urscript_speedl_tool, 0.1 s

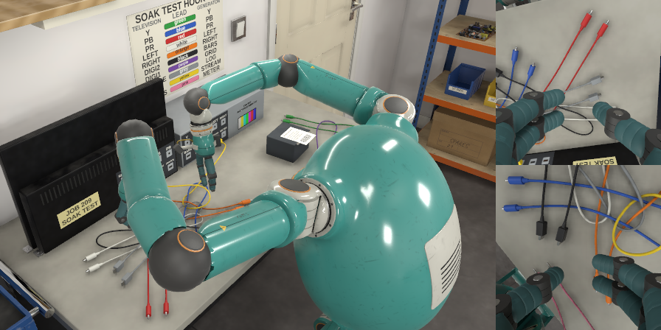R -101 810 1068, 12 96 -23, -31 26 91, 27, tips 0 -23 146, 12 21 146, -12 21 147. L -229 716 802, -7 99 10, -80 1 -60, 26, tips 0 22 146, 12 -21 147, -12 -21 147. Base. Camera 1785, 0 57 82, 100 -1 0

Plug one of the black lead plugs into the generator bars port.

speedl(in_tool([0.046, -0.057, 0.130, 0.18, 0.27, 0.85]), a=5) # right
rq_move(201) # right
set_thumb([0.000, 0.000, 0.000]) # right
set_index([0.000, 0.000, 0.000]) # right
set_middle([0.000, 0.000, 0.000]) # right
speedl(in_tool([0.000, 0.000, 0.000, 0.00, 0.00, 0.00]), a=5) # left
rq_move(202) # left
set_thumb([0.000, 0.000, 0.000]) # left
set_index([0.000, 0.000, 0.000]) # left
set_middle([0.000, 0.000, 0.000]) # left
set_base([0.000, 0.000, 0.00])
